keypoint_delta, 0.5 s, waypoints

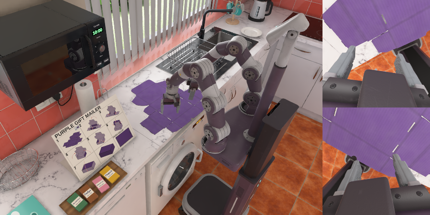R 220 1097 1287, -13 99 -7, 4 7 100, 68. L 77 1092 1124, -3 100 0, 100 3 9, 85. Base. Camera 2137, 2 69 73, 100 -2 0

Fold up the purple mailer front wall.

R419569554531497498431488441 L584572524473502441520496575 B500500500
